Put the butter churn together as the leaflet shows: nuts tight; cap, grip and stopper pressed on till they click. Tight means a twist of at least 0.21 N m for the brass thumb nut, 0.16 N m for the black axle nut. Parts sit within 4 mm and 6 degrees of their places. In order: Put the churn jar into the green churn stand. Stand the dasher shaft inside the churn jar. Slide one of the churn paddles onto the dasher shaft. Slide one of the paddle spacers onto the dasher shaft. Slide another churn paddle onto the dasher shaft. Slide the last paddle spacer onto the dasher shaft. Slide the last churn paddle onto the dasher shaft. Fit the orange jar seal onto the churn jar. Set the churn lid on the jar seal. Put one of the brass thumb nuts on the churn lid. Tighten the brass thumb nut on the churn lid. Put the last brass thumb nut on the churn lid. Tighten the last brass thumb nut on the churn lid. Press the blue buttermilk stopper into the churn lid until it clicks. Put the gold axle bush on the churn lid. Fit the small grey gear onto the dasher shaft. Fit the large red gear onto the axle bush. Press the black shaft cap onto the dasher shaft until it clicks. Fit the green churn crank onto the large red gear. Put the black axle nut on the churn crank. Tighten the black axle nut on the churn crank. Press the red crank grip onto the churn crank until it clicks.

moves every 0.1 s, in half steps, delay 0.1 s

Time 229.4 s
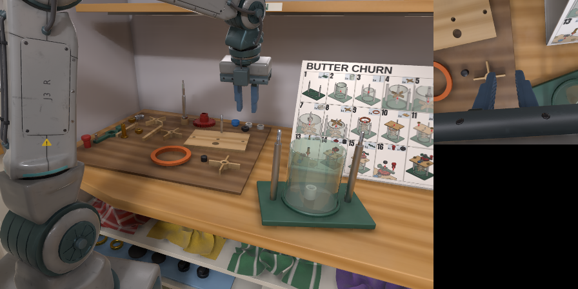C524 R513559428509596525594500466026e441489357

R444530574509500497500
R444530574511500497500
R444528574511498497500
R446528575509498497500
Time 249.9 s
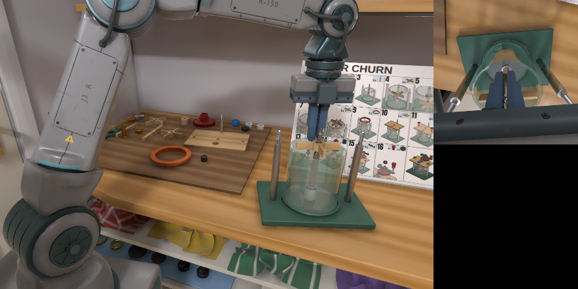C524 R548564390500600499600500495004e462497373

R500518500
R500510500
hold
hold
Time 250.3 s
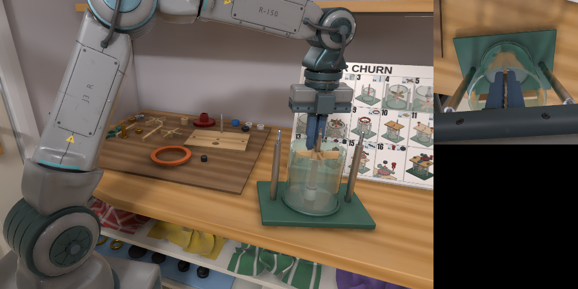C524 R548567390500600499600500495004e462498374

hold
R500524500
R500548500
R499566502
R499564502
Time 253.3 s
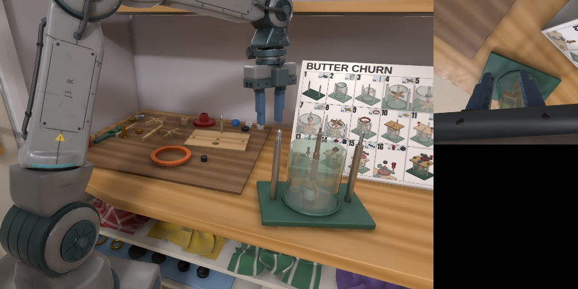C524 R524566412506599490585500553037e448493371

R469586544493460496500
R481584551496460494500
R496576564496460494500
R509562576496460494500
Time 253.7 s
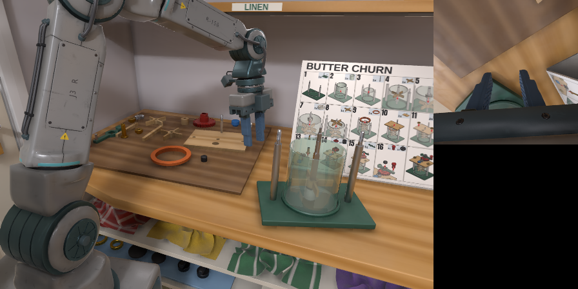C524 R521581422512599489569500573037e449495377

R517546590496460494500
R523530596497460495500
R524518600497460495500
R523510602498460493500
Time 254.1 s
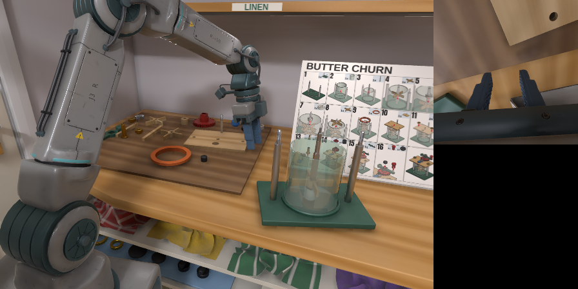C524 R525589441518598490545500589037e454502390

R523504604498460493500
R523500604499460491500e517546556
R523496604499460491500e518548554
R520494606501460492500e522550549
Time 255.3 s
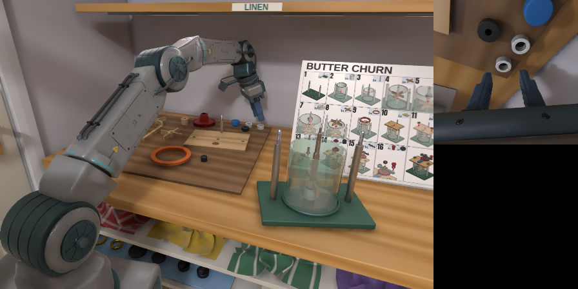C524 R535587493532594507479500598037e467532416

hold
hold
R503518497
R505536491
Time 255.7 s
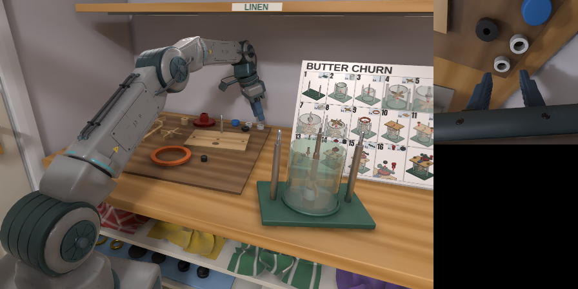C524 R535588493532594508478499598037e468531415

R504542493
R501532496
R500518500
hold
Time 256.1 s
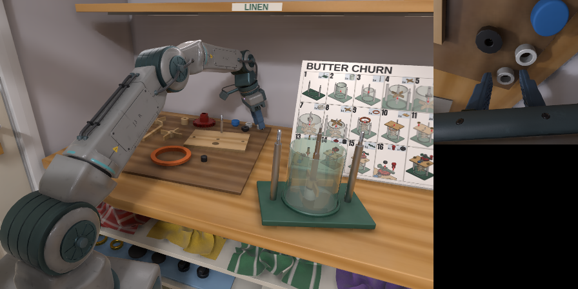C524 R536595492532595508478500598037e468531415

hold
R500500500500500500463
R500500500
hold
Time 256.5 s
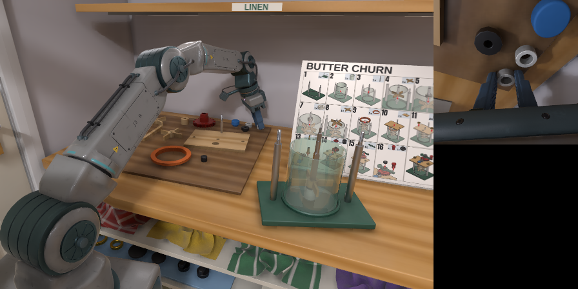C524 R536595492532595508478500598024e468531415

hold
R500496500
R500484500
R500472500
R500468500
R501474498
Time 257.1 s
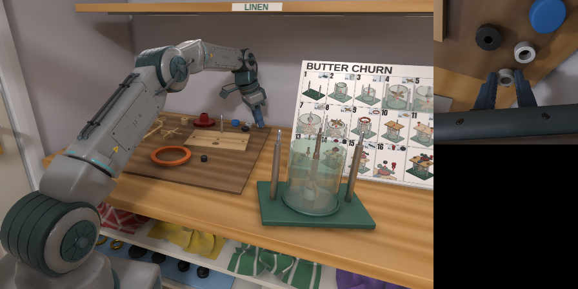C524 R536591492532594508478499598024e468531415

R500484500
hold
R500500500
hold
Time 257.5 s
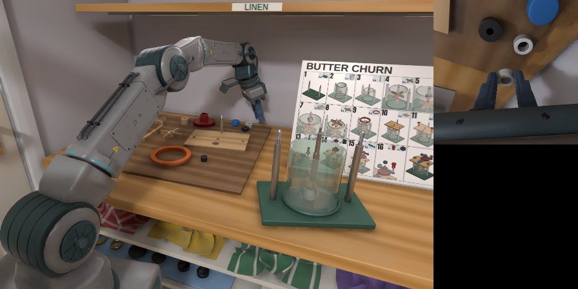C524 R536588492532595508478500598024e468531415

R501500496500502500500
R501500477500510500500
R499502451500520500500
R498502423500528500500
R494502408500536500500
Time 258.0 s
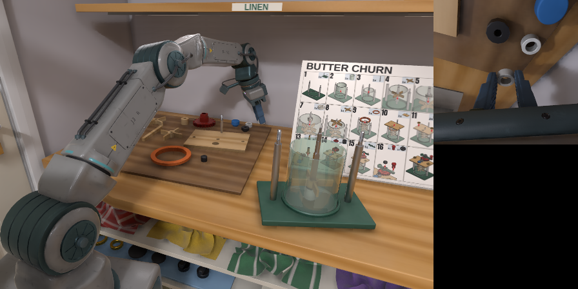C524 R536589486532594505487499599024e465524411

R491500400500540500500e461444464
R486500401499540502500e461450466
R482498401497540501500e465454465
R480496401497540501500
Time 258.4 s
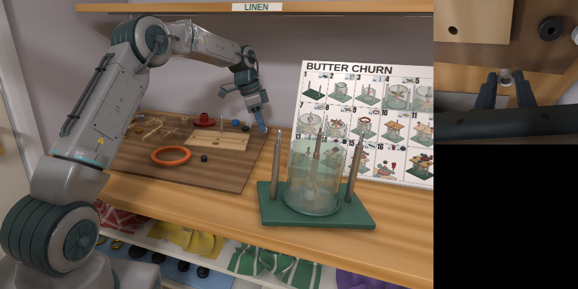C524 R534589466532595496515499599024e457512403

R477492402498540499500
R474488405500540500500
R474484405500540500500
R474480405499540502500
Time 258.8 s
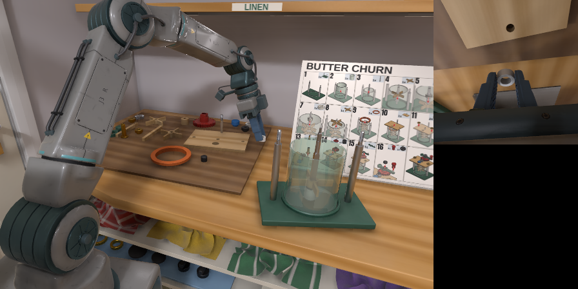C524 R529587446530595487542499591024e451504393

R474476407497540501500
R475472410497540501500
R479464411500540500500
R485458411500540500500
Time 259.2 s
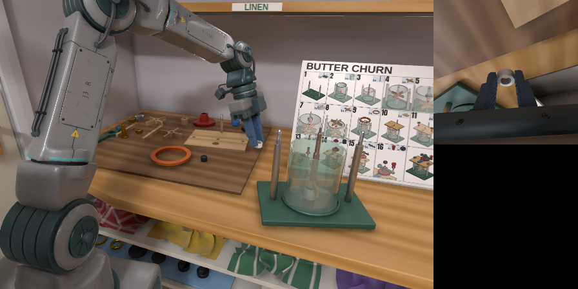C524 R524582427524595479566500575024e446497383

R493452413500540500500
R501448418497540501500
R512444424497540501500
R521440429499540502500
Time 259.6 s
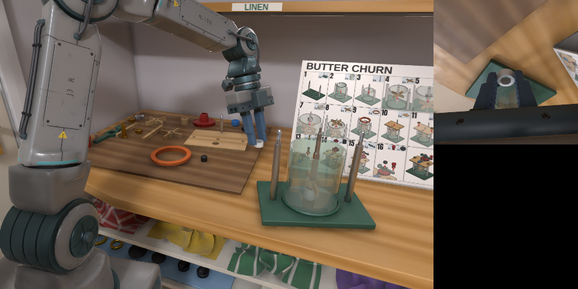C524 R523572409517595472584500554024e445493374

R532438435500540500500
R543438440500540500500e520508511
R552442450498540499500
R559444456498540499500
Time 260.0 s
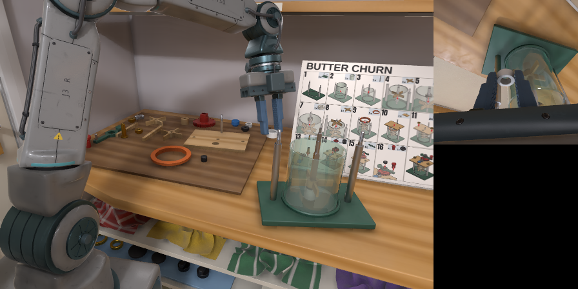C524 R532558395508595469597500524024e449494375

R562450459500538500500
R562458466500536500500
R552470477500528500500
R539482485500520500500
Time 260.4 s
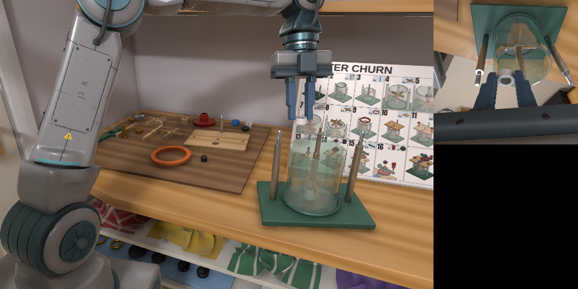C524 R543550389500595468600501501024e461500381

R520490492
hold
R500500500
hold
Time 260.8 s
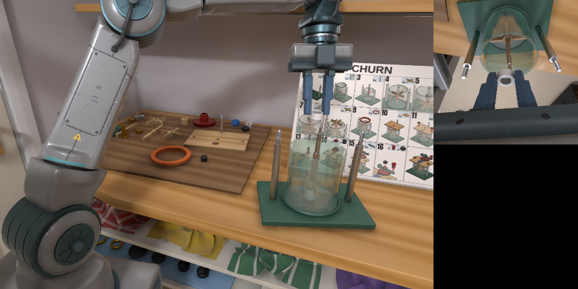C524 R546548387498595468600501495024e464502382

R501502496
R503508484
R507514471499502497500
R507522473
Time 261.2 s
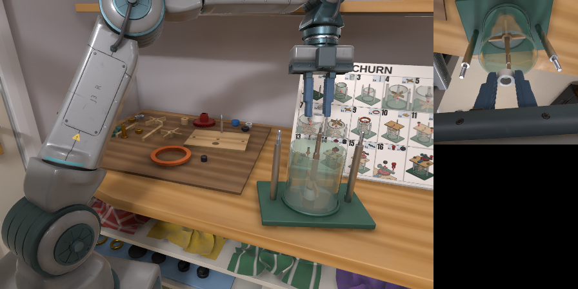C524 R548550383499595467600500494024e463501381

R504528487
R501536496
R500540500
R500542500
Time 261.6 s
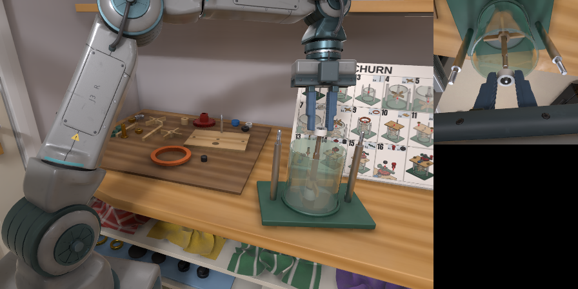C524 R548557382498594467600500494024e463501381

R499546502
R500546500
R500544500
R502542501
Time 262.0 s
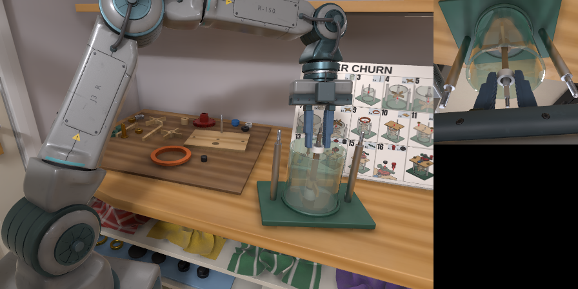C524 R548566382498594467600500494024e463501382

R501544503
R500546500e503508516
R500544500
R500542500
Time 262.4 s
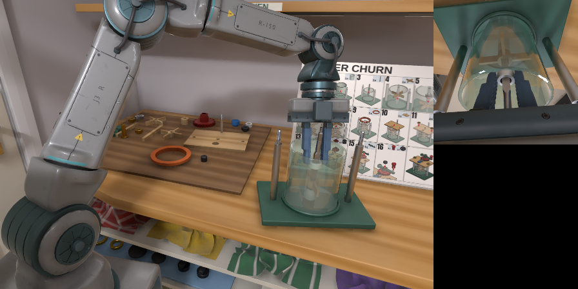C524 R548575382498594467600500494024e464503385

R500538500
R500524500
hold
R500500500
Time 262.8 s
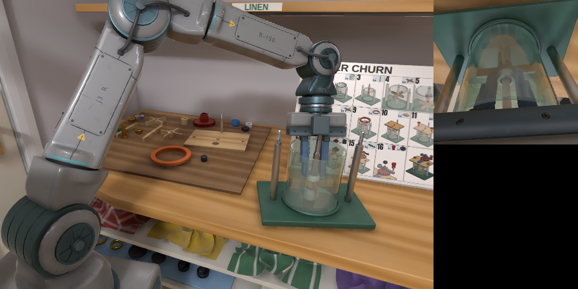C524 R548580382499594467600499494024e465504386

hold
R500500500500498500514
R500500500500498500506
R500496500500500500500
R500472500
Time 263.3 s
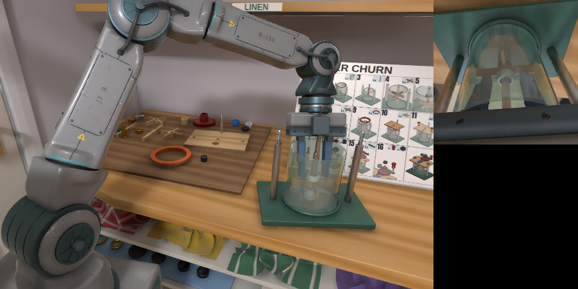C524 R548580382499594467600500495030e465504385

R500444500
R500422500
R500412500
R500406500
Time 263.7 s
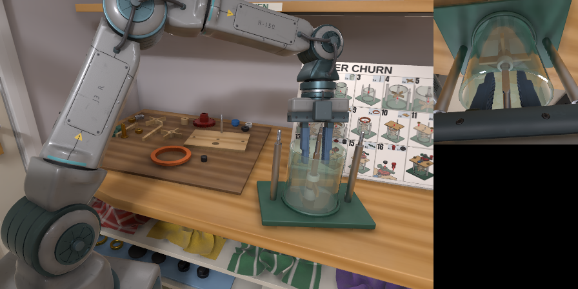C524 R548568383499594467600499495030e463502382

R499406497
R498408499
R495414503502502501489
R480428515502504501500
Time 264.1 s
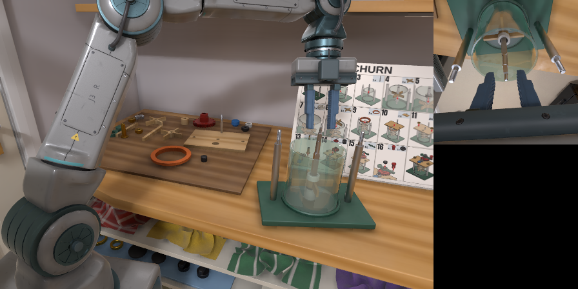C524 R548549383499595467600499495029e464500379

R463448528504506501500
R446470541504506499500e466488501
R440490543504508499500e455484496
R436506542504508499500e451480488
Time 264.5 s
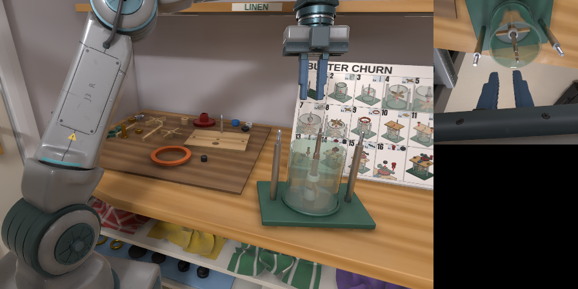C524 R538539390498596471599499490019e457498379

R436514540506506500500
R434522540506506500500
R435526538504506501500
R438532536504506501500
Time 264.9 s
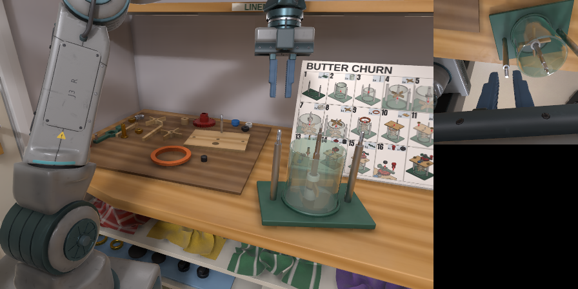C524 R526543397497596474599499486019e448494374

R439534537506508500500
R439536537506508500500
R442538536504506499500
R445540534504506499500
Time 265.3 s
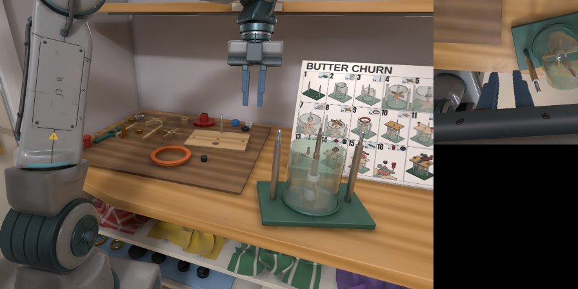C524 R513550404496597477598500481019e442491369

R445542534506506500500
R444542536506506500500
R445542539504506499500
R447542539505508497500
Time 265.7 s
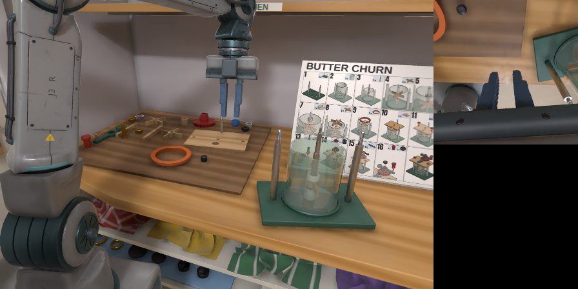C524 R500560413495598481597500476019e439490365

R449544540507508498500
R450542543506506500500
R451542547504506499500
R452542550504506499500
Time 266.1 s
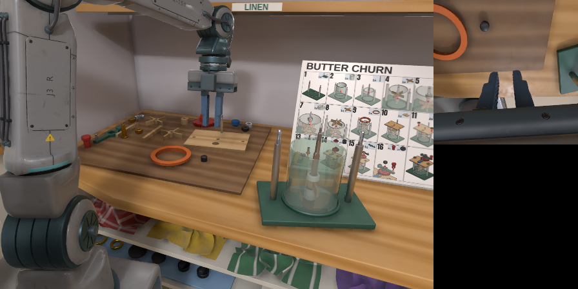C524 R490569421496599484596500471019e437490366

R454540550506506500500
R458538551507506498500
R459536556505508497500
R459532560505508497500
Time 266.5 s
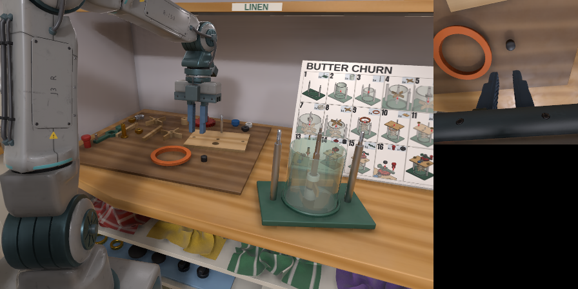C524 R482576431496599488594500467019e435491371

R462530563504506499500e482514542
R466526565504506499500
R467524567505506497500
R469520570507506498500
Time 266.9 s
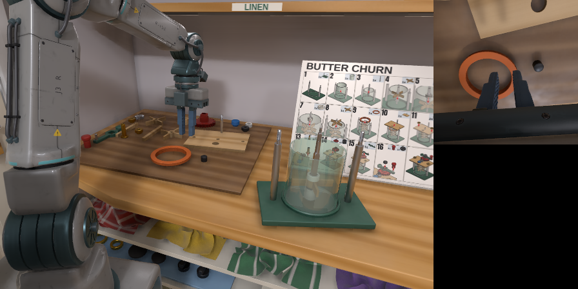C524 R473582445497600491592499462019e431494380

R471518570507506498500
R474516574505506497500
R476512574505508497500
R477508577505508497500
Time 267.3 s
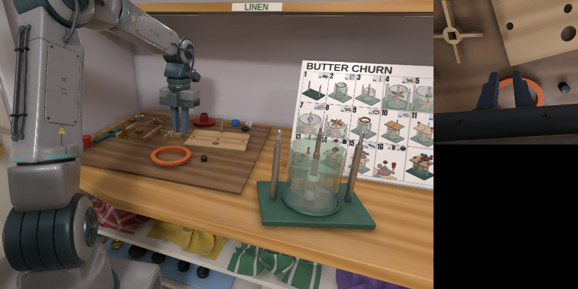C524 R468585458498600494591499458019e429499390

R480506575505506497500
R481506576505506497500
R482506574505506497500
R485504566504506499500
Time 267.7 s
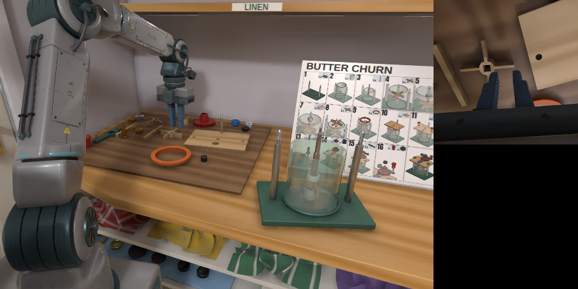C524 R464587474500600497588499453019e427506400

R487502553504504499500
R495500528
hold
hold
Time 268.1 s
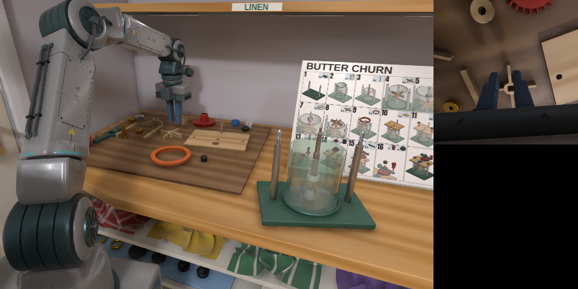C524 R462587483500600499587500451019e427509405

R504520495502498501500
R507538492502494501500e495502503
R507542492
R503532497
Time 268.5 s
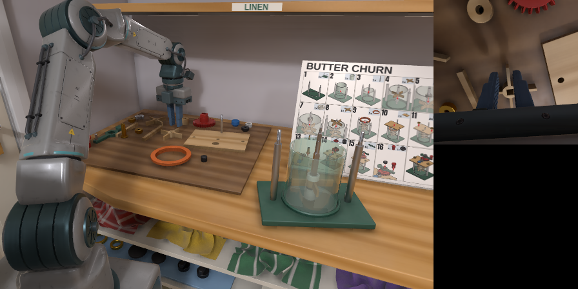C524 R463593482500600500589500454019e427510405

R500516500
R500506500
hold
R500500500500500500481
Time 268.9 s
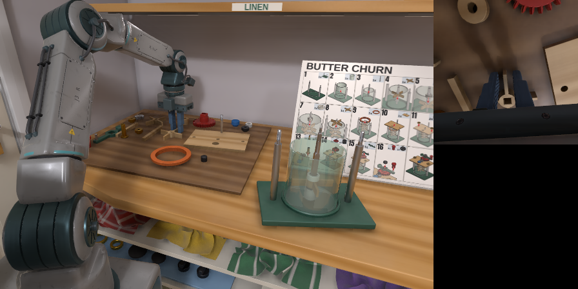C524 R463595482500600500589500454019e427510406

hold
hold
hold
R500492500
